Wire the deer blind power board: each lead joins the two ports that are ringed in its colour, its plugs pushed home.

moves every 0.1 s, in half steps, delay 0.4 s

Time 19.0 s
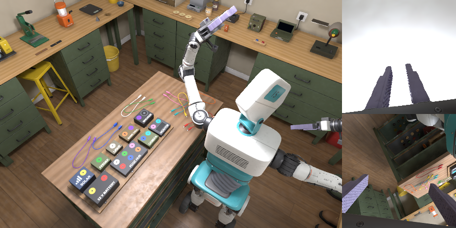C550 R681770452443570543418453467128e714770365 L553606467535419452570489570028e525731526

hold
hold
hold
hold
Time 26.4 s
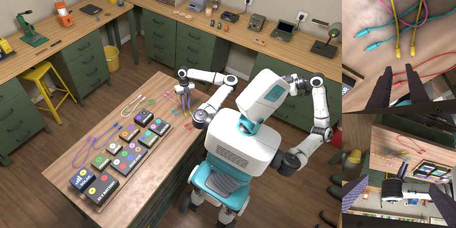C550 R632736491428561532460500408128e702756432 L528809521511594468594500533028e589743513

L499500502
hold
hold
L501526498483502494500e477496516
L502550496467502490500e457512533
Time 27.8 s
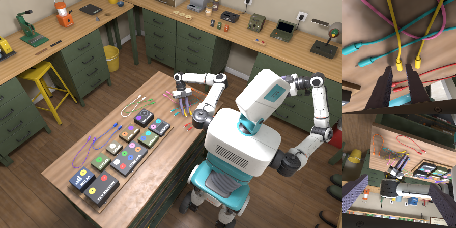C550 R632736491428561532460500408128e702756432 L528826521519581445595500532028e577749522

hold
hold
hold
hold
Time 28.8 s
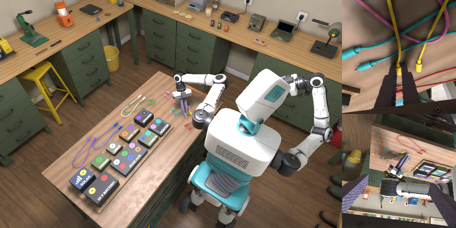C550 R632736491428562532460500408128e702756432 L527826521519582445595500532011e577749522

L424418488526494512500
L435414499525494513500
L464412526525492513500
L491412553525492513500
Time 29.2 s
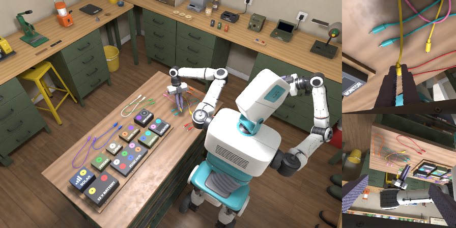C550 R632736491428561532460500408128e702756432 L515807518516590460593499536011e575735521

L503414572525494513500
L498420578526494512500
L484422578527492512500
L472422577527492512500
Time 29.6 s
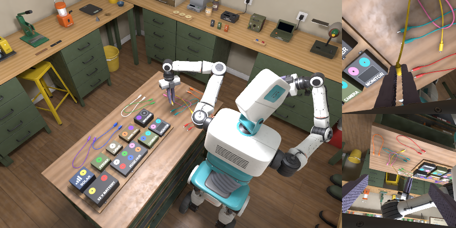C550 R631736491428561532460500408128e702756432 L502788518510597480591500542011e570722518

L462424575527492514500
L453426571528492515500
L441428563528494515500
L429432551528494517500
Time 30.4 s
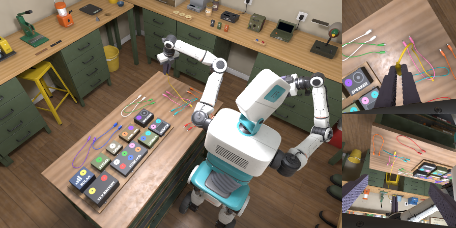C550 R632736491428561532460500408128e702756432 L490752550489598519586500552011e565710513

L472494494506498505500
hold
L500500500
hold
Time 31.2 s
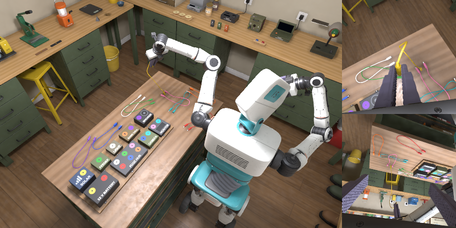C550 R632736491428561532460500408128e702756432 L470742553475590536583500556011e556706512

hold
hold
hold
hold
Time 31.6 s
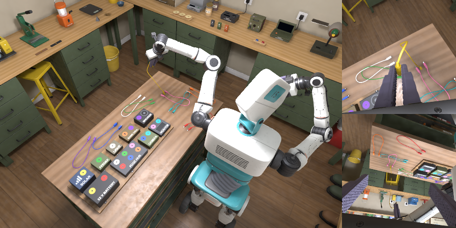C550 R632736491428562532460500408128e702756432 L470742553475590536583500556011e556706512

hold
hold
hold
hold
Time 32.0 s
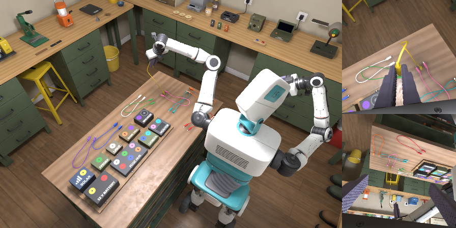C550 R632736491428562532460500408128e702756432 L470742553475590536583500556011e556706512

L499498497
L484482491
L467460481502498501500
L450440469509492504500
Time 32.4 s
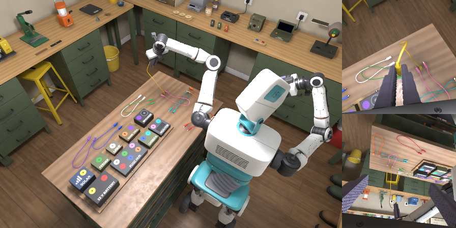C550 R632736491428561532460500408128e702756432 L470742553475590536583500556011e556706512

L440426464516488509500
L434418461516484514500
L434418461516482514500
L434420461516480514500
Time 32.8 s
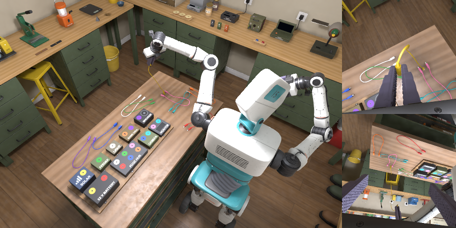C550 R632736491428561532460500408128e702756432 L465736550474589537582500557011e552703511

L432420461515478516500
L434420461514478517500
L436422462512476517500
L441428466511476514500
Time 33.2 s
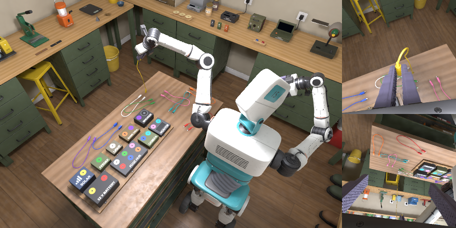C550 R632736491428561532460500408128e702756432 L451718542462582543574499567011e545697506

L448436470511478514500
L458448477508482512500
L468460483507486510500
L483480490504492506500
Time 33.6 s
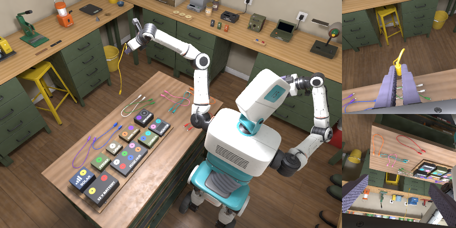C550 R632736491428561532460500408128e702756432 L436701533445572542561500579011e538693501

hold
hold
hold
hold
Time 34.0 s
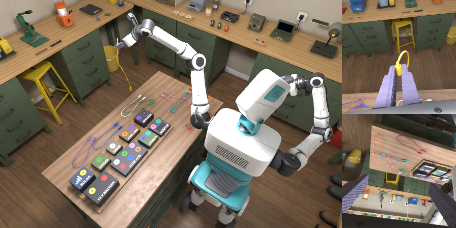C550 R632736491428561532460500408128e702756432 L428690528435565539551499586011e532692498

hold
hold
hold
B497500500
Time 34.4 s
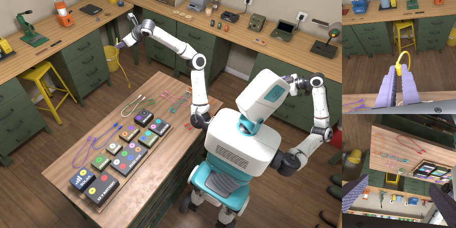C550 R632736491428561532460500408128e702756432 L428690528434564539550500586011e532692499

B491500500
B482500500
B473500500
B464500499
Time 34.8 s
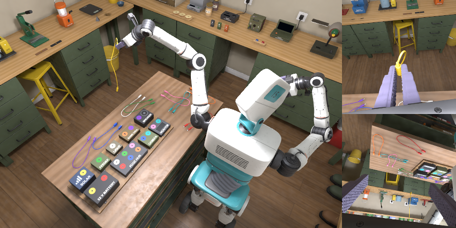C550 R632736491428561532460500408128e702756432 L428690528434565539550500586011e532692499

B457500499
B450500499
B445500499
B440500499
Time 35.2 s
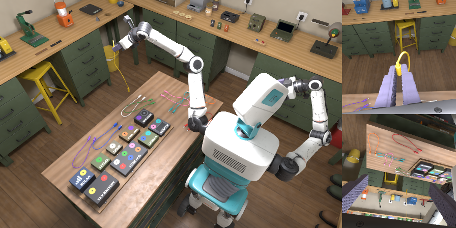C550 R626736484428561531460500408128e698756426 L423690521434565538550500586011e528692493

B437500499
B434500499
B433500499
B433500499
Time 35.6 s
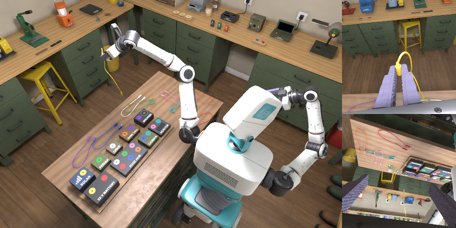C550 R614736464428561532460500408128e685756408 L410690502434565539551500586011e516692475

B434500499
B436500499
B439500499
B444500499
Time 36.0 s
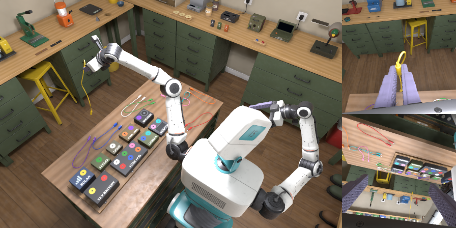C550 R597736440428561532459500409128e669756384 L393690478434565539551500586011e499692451

B450500499
B456500499
B464500499
B472500499
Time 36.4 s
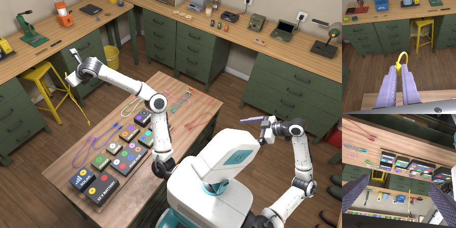C550 R581736416428561532459500409128e652756359 L377690455435565539551500586011e483692427

B480500500
B488500500
hold
hold
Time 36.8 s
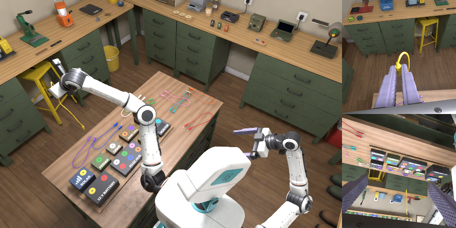C550 R570736401428562533459500409128e641756343 L367690440435565540552500586011e472692411

hold
hold
hold
hold
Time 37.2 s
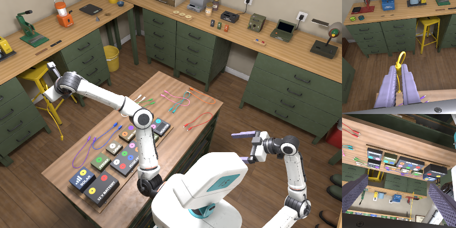C550 R568736397428562533459500409128e637756338 L364690437435565540552500586011e468692406

hold
hold
hold
hold
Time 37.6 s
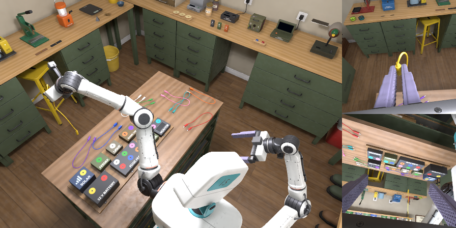C550 R568736398428562533459500409128e637756338 L364690437435565540552500586011e469692407

hold
hold
hold
hold
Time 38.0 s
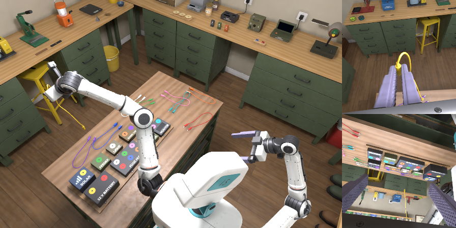C550 R568736398428562533459500409128e637756338 L364690437435565540552500586011e469692406

L497504497
L487526481500494500500
L475550462501488503500
L465572447501484503500
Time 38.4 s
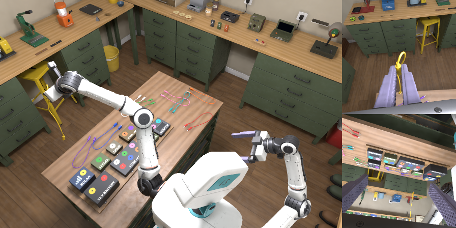C550 R568736398428561533459500409128e637756338 L364690437435565540552500586011e469692406

L461586436499482502500
L457594430499478502500
L460592429501476503500
L461592430499476502500
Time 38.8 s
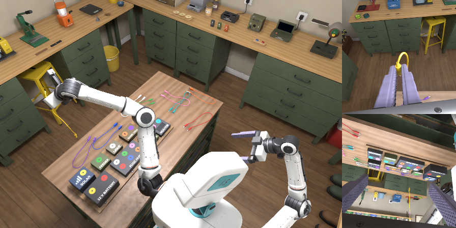C550 R568736398428562533459500409128e637756338 L361698431432563536547500588011e471693409

L463594431499474502500
L465594432502474501500
L468594431501474503500
L472594430499472502500
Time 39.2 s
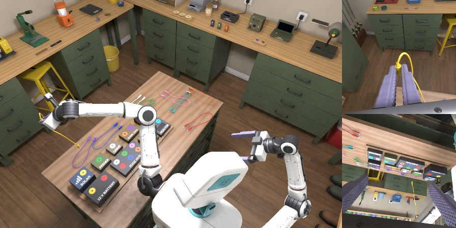C550 R568736398428562533459500409128e637756338 L351718416426562525531500595011e472698415

L477596430499470502500
L483598431499470502500
L489598431499470502500
L502598433499468502500
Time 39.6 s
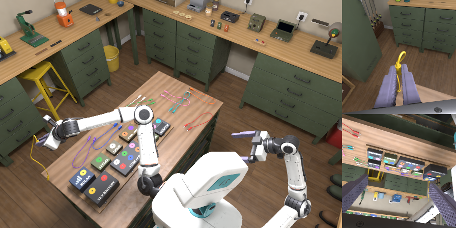C550 R568736398428562533459500409128e637756338 L344740400421561510512500599011e468704419

L518596436501466503500
L548584447499466502500
L576568462499466502500
L590544481499468502500
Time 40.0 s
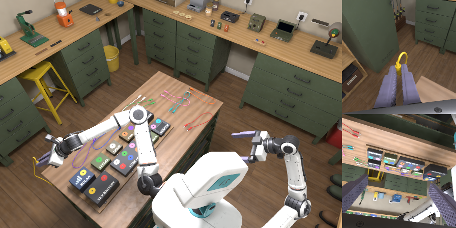C550 R568736398428561533459500409128e637756338 L341762385420560490488500599011e462712424

L594524496500470500500
L597518504500470500500
L606522504500466500500
L608526503498462499500
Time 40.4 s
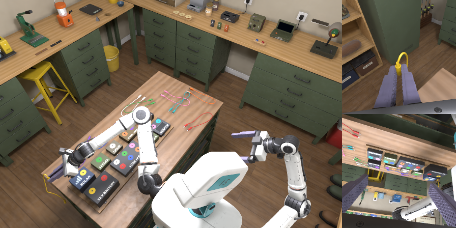C550 R568736398428562533459500409128e637756338 L353779374424558470463500593011e466720430

L600528501498464499500
L585530501498468499500
L565530501501474498500
L543522502501482498500
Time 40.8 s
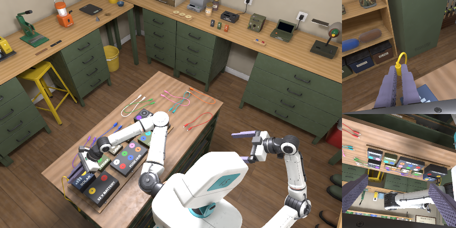C550 R568736398428562533459500409128e637756338 L375784375432556452442499581011e487738436

L519510502
L504502502
L499500502500498500500
hold
